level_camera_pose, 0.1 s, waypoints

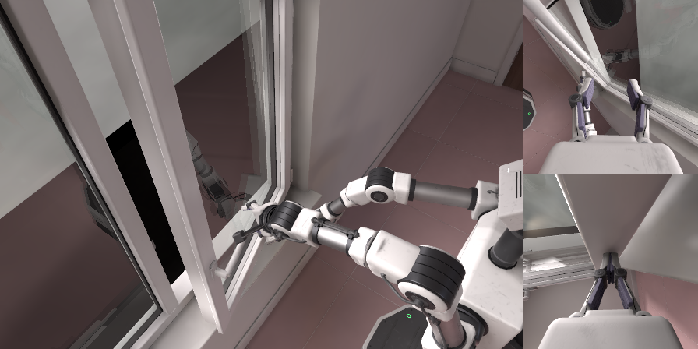R -28 1412 864, -93 20 -31, 19 98 6, 0. L -63 961 656, -43 74 53, -35 -67 65, 56. Camera 2109, -3 76 64, 100 4 0
R493853466407520469519598506000 L484740414457574553465433565056

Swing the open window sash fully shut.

R485853468405520475520598506000 L477743414445563555466423554056
